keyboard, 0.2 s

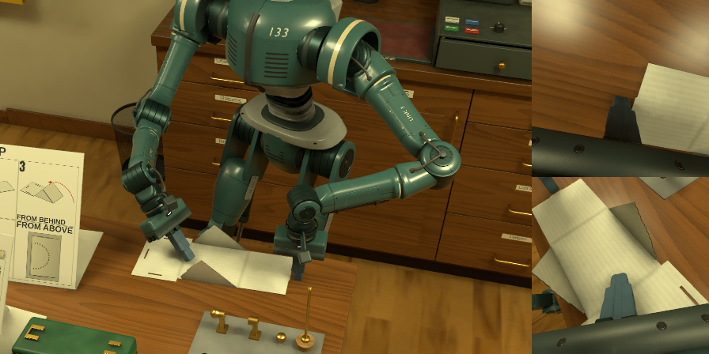R -147 1185 1242, 53 75 -39, -59 -1 -81, 0. L 104 1190 1193, 0 100 1, -98 0 18, 0. Base. Camera 1202, 2 61 79, 100 -3 0

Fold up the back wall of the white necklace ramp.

L> a7 f2 w2
